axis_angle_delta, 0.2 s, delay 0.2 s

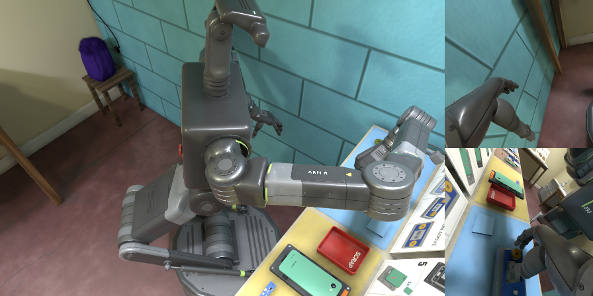R 459 -143 847, 0 0 -100, -95 -32 0, 36, tips 15 21 124, 23 72 126, 6 72 125, -10 40 66, -22 40 60. L 238 325 610, 0 0 -100, -100 0 0, 96, tips 15 12 123, 21 -106 124, 4 -106 125, -13 -107 122, -28 -104 102. Base. Camera 51 -672 1688, -1 66 -75, 99 -8 -9

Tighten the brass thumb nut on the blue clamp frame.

right position: 0.1 -0.1 0.0; rotation: -0.78 -0.63 -0.05 0.3; gripper: 2.9; thumb: 0.0 0.5 0.0; index: 0.0 -0.5 0.0; middle: 0.1 -0.4 0.0; ring: 0.0 0.1 -0.1; little: 0.0 0.0 0.0
left position: 0.0 0.0 0.0
base: 0.0 0.0 0.0
